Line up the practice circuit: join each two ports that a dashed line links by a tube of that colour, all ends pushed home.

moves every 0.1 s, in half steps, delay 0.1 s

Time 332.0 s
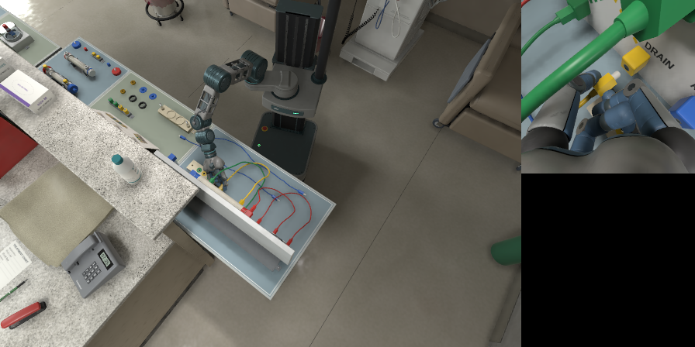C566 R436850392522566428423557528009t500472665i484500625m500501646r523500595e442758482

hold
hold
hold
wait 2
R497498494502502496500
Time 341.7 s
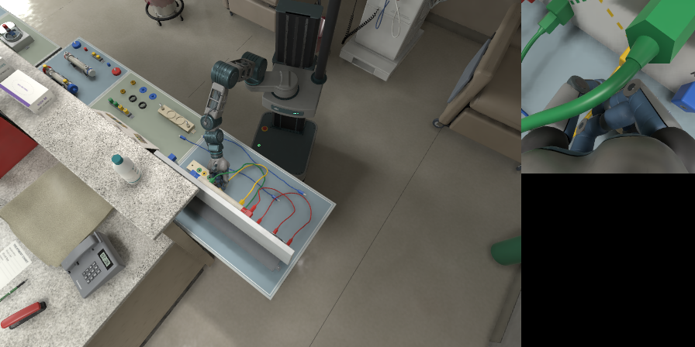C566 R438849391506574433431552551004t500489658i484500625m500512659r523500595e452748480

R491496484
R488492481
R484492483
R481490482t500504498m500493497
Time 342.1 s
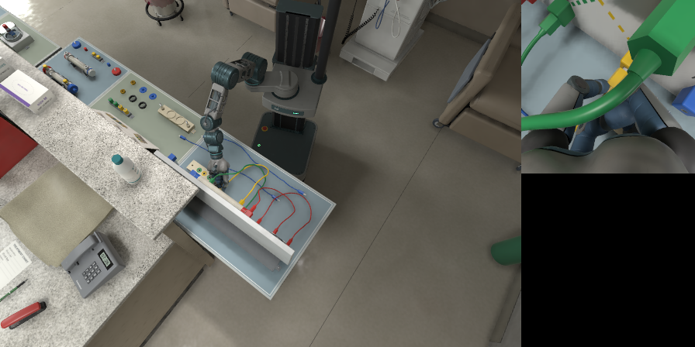C566 R438848390507575434431552551004t500489658i484500625m500512659r523500595e452749479

R478490482t500506496m500489494
R478490480t500508495m500485492
R477490478t500511493m500482489
R475492477t500514492m500481489
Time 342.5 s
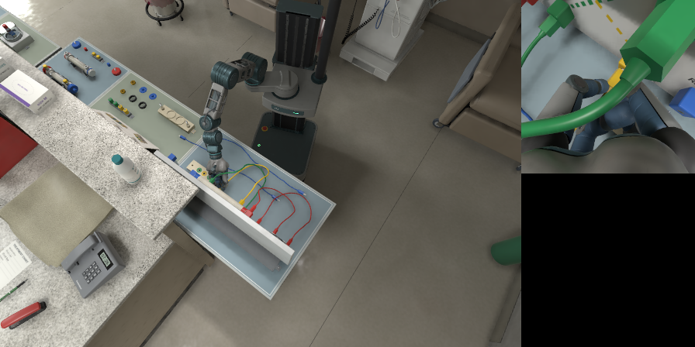C566 R437848390508575434431552551004t500489658i484500625m500512658r523500595e451749479

R474492475t500517491
hold
hold
R485492487
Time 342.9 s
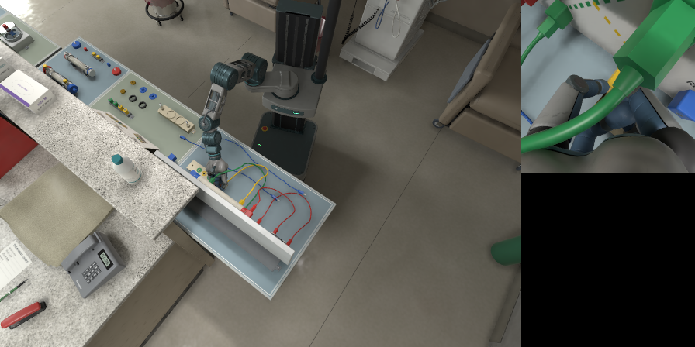C566 R437848389508575435431552551004t500489657i484500625m500512658r523500595e451749478

R492494491
R496496496
R500498500t500504499m500493498
R500498500t500506498m500489496
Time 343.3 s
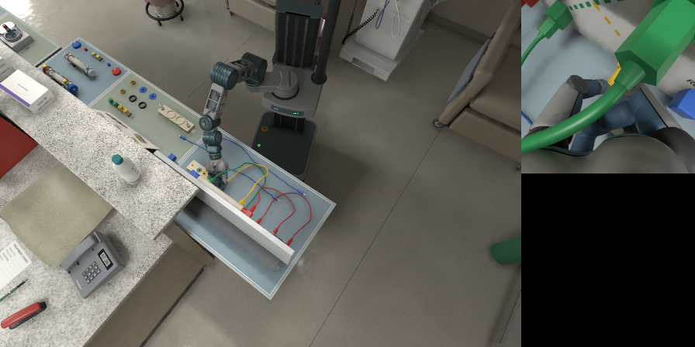C566 R437848389507575434432552551004t500489658i484500625m500513658r523500595e451749479

R499498499500502503500t500508497m500485494
R500498497t500511494m500483492
R500498497t500514492m500481489
Rt500516490m500481489
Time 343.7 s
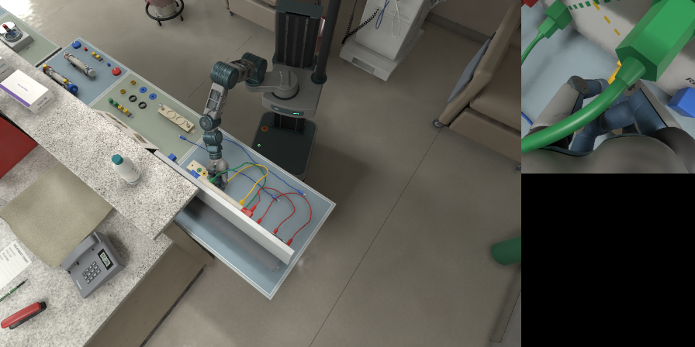C566 R437848390506575434432552552004t500489659i484500625m500512659r523500595e452748479

Rt500488498m500509500
hold
Rt500488498m500509500
Rt500485499m500509500
Rt500480501m500509499
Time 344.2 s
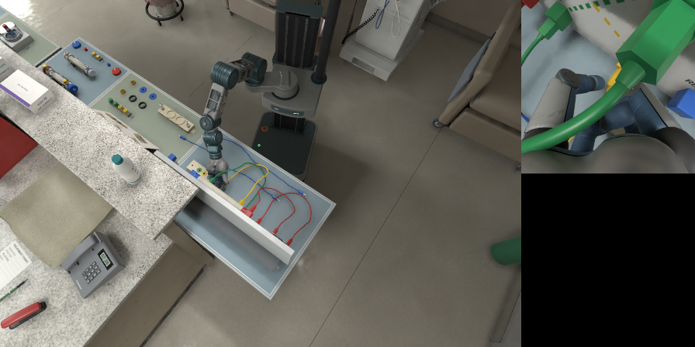C566 R437847389506574433432552551021t500479656i484500625m500519659r523500595e452748479

Rt500478502m500510500
Rt500485502m500507500
Rm500504500
hold
